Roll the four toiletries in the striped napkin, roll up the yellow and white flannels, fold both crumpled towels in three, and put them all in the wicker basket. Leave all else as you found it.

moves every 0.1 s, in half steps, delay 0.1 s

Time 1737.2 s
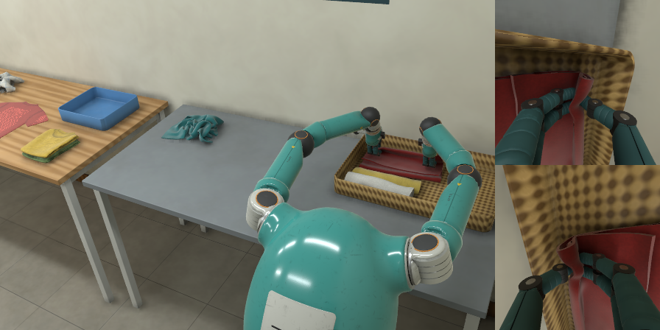C534 R649778642525587542454549425003t500490644i512510644m488510644e637727543 L605777668525587541545452575003t500510644i512491644m488490645e524725608

hold
R501498502
Rt500520489i500487495m500486494 L501498502t500481490i500513495m500514494
R501496502t500518491i500489496m500488496 L502496504t500483491i500511495m500512495
R502494504500498500500t500517492i500490496m500489496 L502496504t500484492i500510496m500511496
R503494505t500512495i500493498m500492498 L502494504502500499500t500489495i500506497m500508497
R503494505t500501498i500501500m500500501 L502494504t500499499i500498500m500499500
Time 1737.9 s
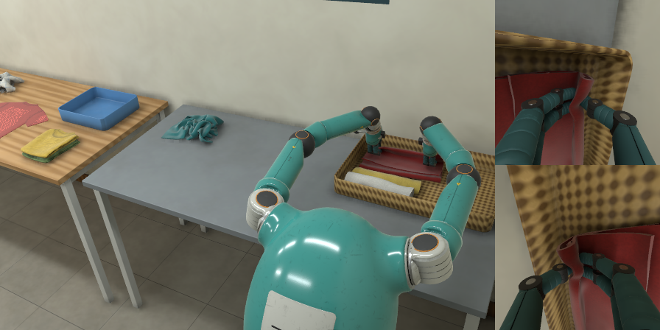C534 R649777643525587542455549425004t500489644i512510644m488511645e636727543 L605776669525587541545452575003t500511644i512491645m488490645e525725608

R505494504t500494501i500506502m500505502 L501494506t500506501i500493502m500495501
R503494505501500497500t500493501i500507502m500506501 L503494505t500508501i500492502m500493501
R503494505t500492501i500508502m500507501 L504494507502500499500t500509502i500491502m500493502
R504494507504500498500t500493501i500506501m500506500 L504494507504500498500t500506501i500494501m500495501
R505494509504500498500t500497500i500503500m500503500 L505494509504500498500t500502500i500497500
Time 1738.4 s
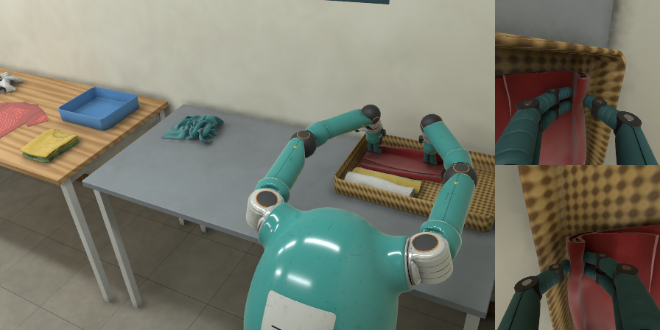C534 R650775645526587543456550426022t500480646i512519647m488519647e634726544 L606775670526586543545450574021t500520646i512482647m488482647e526725607

R505496509504500498500 L505494509504500498500t500501500
R505496509505500497500 L507496508504500498500i500499500m500499500
R507494508505500497500 L505496509505500497500
R507494508505500497500 L505496509505500497500i500501500
R505494509507500496500 L505496509507500496500i500501500
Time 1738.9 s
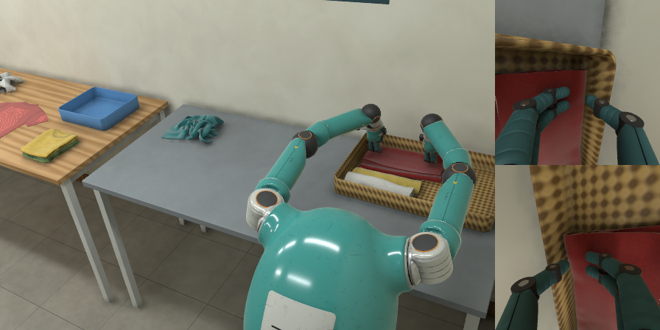C534 R652774647527585546457553427023t500479646i512519647m488520647e634726545 L607773672528584546544446572023t500521646i512480647m488481647e527725607

R504496507509500495500t500502500i500499500m500498500 L504494507509500495500t500499500m500501500
R503494505t500501500m500499500 L502492504507500496500i500501500
R501490502504500498500t500501500m500499500 L501490502
R501488502504500498500 L501488502501500497500
R500488500 L501488502
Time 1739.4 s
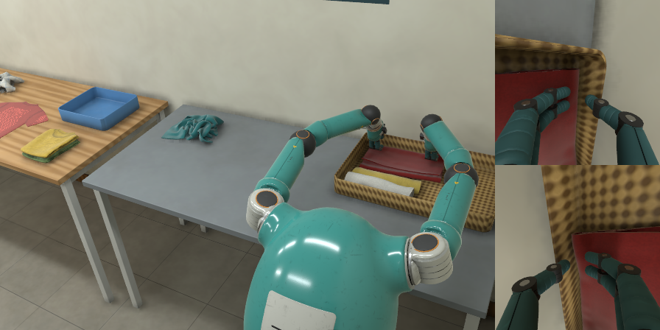C534 R653772648530581550458558430021t500480646i512519647m488519647e636726544 L608771674530581550542442569021t500520646i512482647m488481647e525724607

R499488498 L500488500
R499488498498500501500 L499490498
R499488498496500502500 L498490496499500503500
R497488499 L499488498497500504500
R499490498498500501500 L501488497
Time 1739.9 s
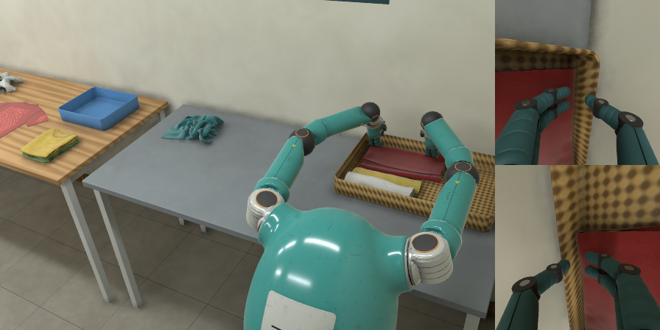C534 R652768648529582550458558430021t500480646i512519647m488519647e635724544 L608768674530582549542442570021t500520646i512482647m488481647e526723607

R499490498498500501500 L499488498498500501500i500499500
R499488498496500502500 L497488499498500501500
R497488499 L499488498496500502500
R497488499498500501500 L501490497
R499488498498500501500 L499490498498500501500
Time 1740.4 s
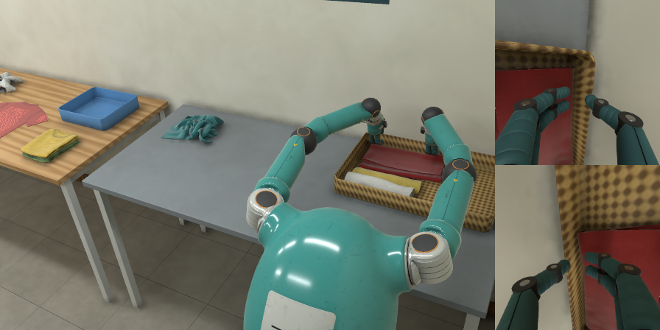C534 R652766648529583548458556429021t500480646i512519647m488519647e633723545 L608765673529583548543444571022t500520646i512481647m488481647e527721606

R499488498498500501500 L499488498498500501500
R499490498496500502500t500499500i500501500m500501500 L499488498498500501500t500501500m500499500
R498490496 L498490496496500502500
R497490495498500501500 L497490495
R497490495498500501500 L496490493498500501500
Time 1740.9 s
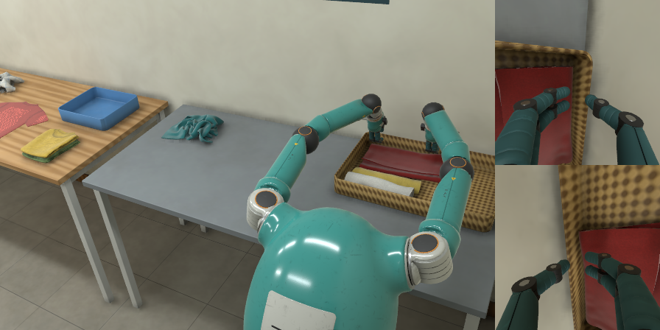C534 R652763647528584546457554427023t500480646i512519647m488519647e632721545 L607762672528584546544446572023t500520646i512481647m488481647e528719605

R497490495 L497490495498500501500
R497490495496500502500 L495490496496500502500
R497490495 L497490495
R495490496498500501500 L497490495498500501500
R496492493498500501500 L497492495498500501500i500499500
